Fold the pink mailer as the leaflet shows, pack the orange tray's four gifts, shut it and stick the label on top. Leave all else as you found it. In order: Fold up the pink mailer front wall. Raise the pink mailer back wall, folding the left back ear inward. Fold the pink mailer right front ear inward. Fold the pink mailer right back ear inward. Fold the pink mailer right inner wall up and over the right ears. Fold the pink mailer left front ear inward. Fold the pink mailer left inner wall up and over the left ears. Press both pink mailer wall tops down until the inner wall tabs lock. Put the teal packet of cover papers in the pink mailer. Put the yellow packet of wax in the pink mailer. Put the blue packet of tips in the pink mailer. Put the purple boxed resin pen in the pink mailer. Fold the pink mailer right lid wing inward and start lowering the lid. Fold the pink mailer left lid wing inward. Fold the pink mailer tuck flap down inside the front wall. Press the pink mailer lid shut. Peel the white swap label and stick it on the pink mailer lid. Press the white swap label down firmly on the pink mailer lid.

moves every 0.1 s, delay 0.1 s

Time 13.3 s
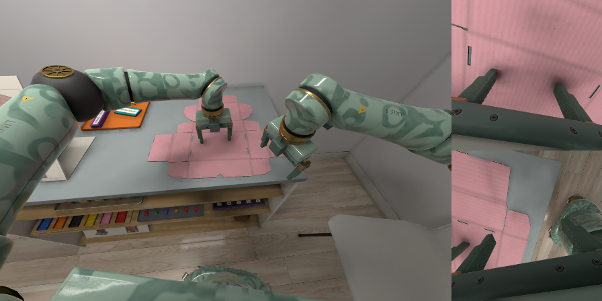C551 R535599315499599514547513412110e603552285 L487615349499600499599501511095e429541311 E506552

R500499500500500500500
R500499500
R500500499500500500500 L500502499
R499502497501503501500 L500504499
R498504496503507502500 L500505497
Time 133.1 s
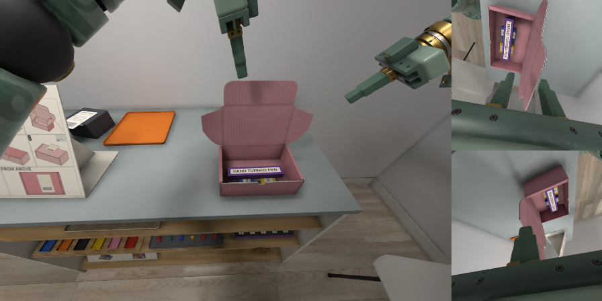C544 R571550343438578508487499401000e611506266 L506533342524597501497500600041e443509299 E503544

R476525530501483503500
R485515519501490502500
R495504506501497501500
R500499499
hold
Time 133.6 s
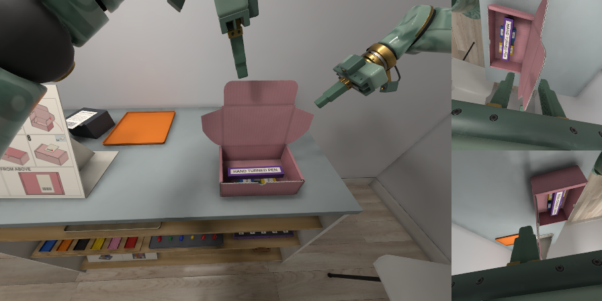C544 R565557351436577498503500400000e601512280 L506533342524597501497500600041e443509299 E503544

hold
hold
hold
R500498499
hold
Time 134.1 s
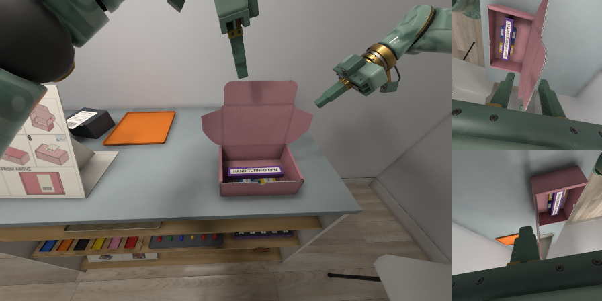C544 R565557351436577498503500400000e601512280 L506533342524597501497500600041e443509299 E503544

hold
hold
R495506498500500501500 L499505510
R491513498500500503500 L498511518
R490516498500500503500 L499519512
R489515498500500503500 L499524500
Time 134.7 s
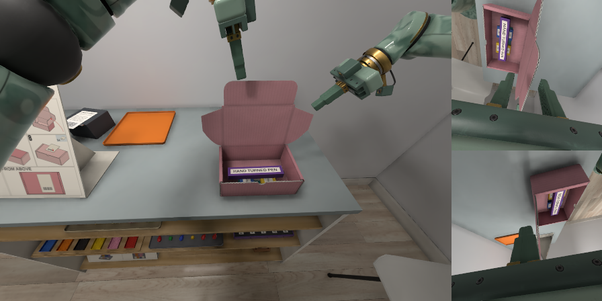C544 R563560351434575498503500400000e602514280 L506536346524597501497500600041e445510299 E503544

R489514497500500503500 L499523489
R490513497500500503500 L500519483
R494508498 L500511488
hold
hold
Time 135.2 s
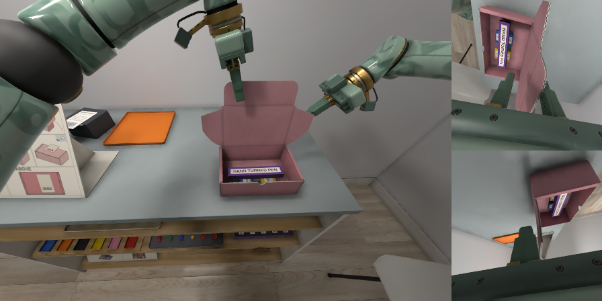C544 R558567350431572498503500400000e604517280 L506547342524597501497499600041e437518302 E503544

L500499499500500500460
hold
hold
hold
R500500498
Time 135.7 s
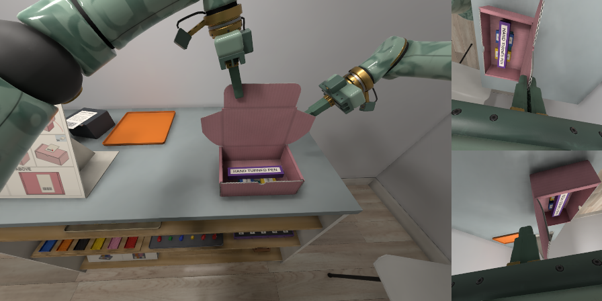C544 R558567350431572498503500400000e604517280 L506547342524597501497500600002e437518302 E503544

R501500489500500502500 L500501499
R500500479500500504510 L500502499
R494500477500500505507
R486502480500500505522
R479503486500500505500
